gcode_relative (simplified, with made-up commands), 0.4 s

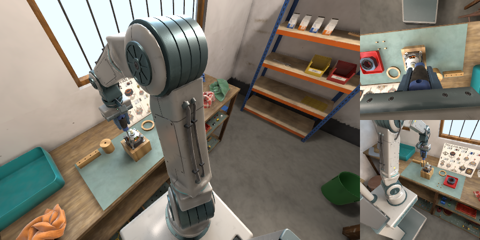R 473 19 299, -1 0 -100, -13 99 0, 31. Base. Camera -15 99 781, 53 -43 -73, -63 -77 0

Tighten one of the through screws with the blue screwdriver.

G91 G1 X1.4 Y-0.6 Z-0.2 A0.1 B0.0 C45.5 S21.4
